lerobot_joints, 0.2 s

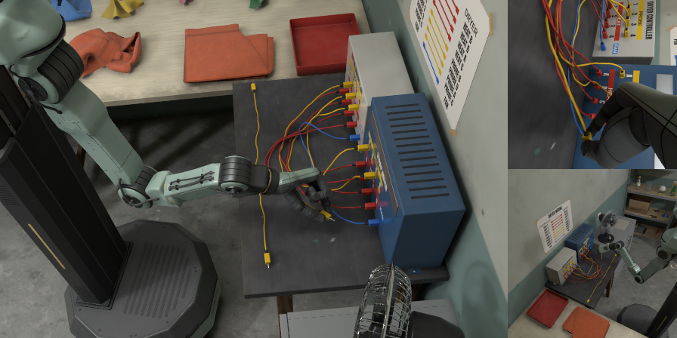R joints 11 11 117 22 -73 -85, 684 -51 81, 66 -39 -64, 49 87 -1, 0, tips 20 43 148, 21 70 150, 8 54 76, -13 52 68. Torso joints 592. Base. Camera 713 -761 1222, -16 58 -80, 98 17 -7
{"j1.pos": 10.6, "j2.pos": 11.3, "j3.pos": 116.6, "j4.pos": 22.4, "j5.pos": -73.1, "j6.pos": -84.6, "grip.pos": 0, "thumb_x.pos": 19.5, "thumb_y.pos": 42.7, "thumb_z.pos": 148.1, "index_x.pos": 21.4, "index_y.pos": 69.7, "index_z.pos": 150.3, "middle_x.pos": 8.1, "middle_y.pos": 53.6, "middle_z.pos": 76.0, "ring_x.pos": -13.3, "ring_y.pos": 51.8, "ring_z.pos": 67.6, "t1.pos": 592.3, "forward.pos": 0.0, "left.pos": 0.0, "turn_left.pos": 0.0}

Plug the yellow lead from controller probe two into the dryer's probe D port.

{"j1.pos": 12.7, "j2.pos": 15.2, "j3.pos": 112.9, "j4.pos": 31.3, "j5.pos": -77.0, "j6.pos": -91.7, "grip.pos": 0, "thumb_x.pos": 22.5, "thumb_y.pos": 59.6, "thumb_z.pos": 142.3, "index_x.pos": 24.2, "index_y.pos": 51.8, "index_z.pos": 143.5, "middle_x.pos": 8.1, "middle_y.pos": 53.4, "middle_z.pos": 76.5, "ring_x.pos": -13.3, "ring_y.pos": 51.9, "ring_z.pos": 67.6, "t1.pos": 592.4, "forward.pos": -0.1, "left.pos": 0.0, "turn_left.pos": 0.0}
